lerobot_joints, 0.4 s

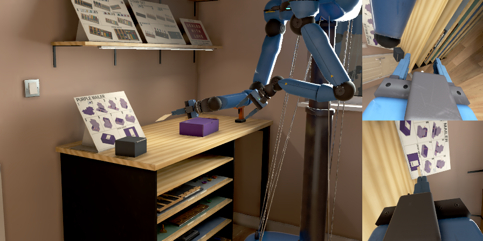R joints -32 13 73 -74 -50 -2, 653 -56 170, 92 -29 -26, 21 -18 96, 0. L joints -44 -41 140 -20 -54 -60, 311 75 197, 69 -28 -66, -64 18 -75, 62. Torso joints 845. Base. Camera 766 2142 493, -7 -98 -16, -100 7 1
{"right_j1.pos": -31.6, "right_j2.pos": 13.4, "right_j3.pos": 72.8, "right_j4.pos": -73.7, "right_j5.pos": -49.8, "right_j6.pos": -2.0, "right_grip.pos": 0, "left_j1.pos": -43.6, "left_j2.pos": -41.0, "left_j3.pos": 140.0, "left_j4.pos": -19.6, "left_j5.pos": -54.1, "left_j6.pos": -59.6, "left_grip.pos": 66, "t1.pos": 845.0, "forward.pos": 0.0, "left.pos": 0.0, "turn_left.pos": 0.0}

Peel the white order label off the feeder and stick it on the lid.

{"right_j1.pos": -31.0, "right_j2.pos": 12.7, "right_j3.pos": 73.8, "right_j4.pos": -73.2, "right_j5.pos": -49.4, "right_j6.pos": -2.3, "right_grip.pos": 0, "left_j1.pos": -46.3, "left_j2.pos": -40.3, "left_j3.pos": 139.9, "left_j4.pos": -21.7, "left_j5.pos": -55.8, "left_j6.pos": -57.0, "left_grip.pos": 66, "t1.pos": 845.0, "forward.pos": -5.3, "left.pos": -16.1, "turn_left.pos": -1.4}
